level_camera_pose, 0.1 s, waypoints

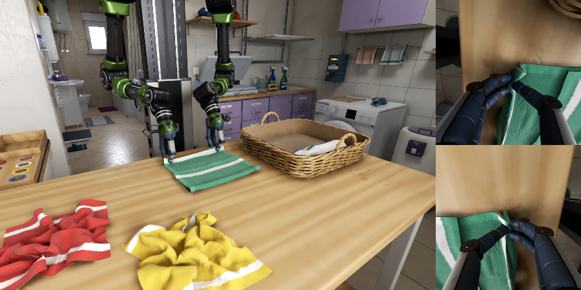R -184 360 782, 2 100 -3, -54 4 84, 0, tips 0 -8 145, 12 7 147, -12 7 145. L -9 360 900, 2 100 -2, 60 -3 -80, 0, tips 0 13 144, 12 -3 146, -12 -2 146. Base. Camera 1263, 0 36 93, 100 0 0
R454590445502600497446504584000t500500500i500500500m500500500 L498590475502600498560497420000t500500500i500500500m500500500 B500500500

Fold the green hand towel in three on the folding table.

R454588445502600497447504584000t500528482i500474486m500479489 L498588474502600498560497420001t500473485i500522487m500522487
